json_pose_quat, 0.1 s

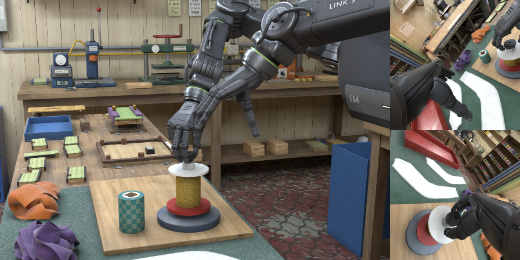R 532 -87 164, -1 -1 -100, 76 65 -1, 39, tips 12 14 104, 20 65 105, 5 65 105, -8 34 52, -18 34 46. L 534 135 266, 0 0 -100, -94 34 0, 81, tips 13 10 103, 18 -89 104, 3 -90 105, -11 -90 102, -24 -88 86. Base. Camera 852 908 459, -31 -92 -22, -95 32 0
{"right": {"position": [0.532, -0.087, 0.164], "rotation": [0.000, 0.416, 0.909, -0.008], "gripper": 0.039, "thumb": [0.012, 0.014, 0.104], "index": [0.020, 0.065, 0.105], "middle": [0.005, 0.065, 0.105], "ring": [-0.008, 0.034, 0.052], "little": [-0.018, 0.034, 0.046]}, "left": {"position": [0.534, 0.135, 0.266], "rotation": [0.000, -0.574, 0.819, -0.001], "gripper": 0.081, "thumb": [0.013, 0.010, 0.103], "index": [0.018, -0.089, 0.104], "middle": [0.003, -0.090, 0.105], "ring": [-0.011, -0.090, 0.102], "little": [-0.024, -0.088, 0.086]}, "base": [0.000, 0.000, 0.000]}

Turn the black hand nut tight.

{"right": {"position": [0.536, -0.086, 0.165], "rotation": [0.000, 0.210, 0.978, 0.001], "thumb": [0.012, 0.013, 0.104], "middle": [0.005, 0.066, 0.105], "ring": [-0.009, 0.034, 0.053], "little": [-0.017, 0.033, 0.049]}, "left": {"position": [0.534, 0.136, 0.266]}}
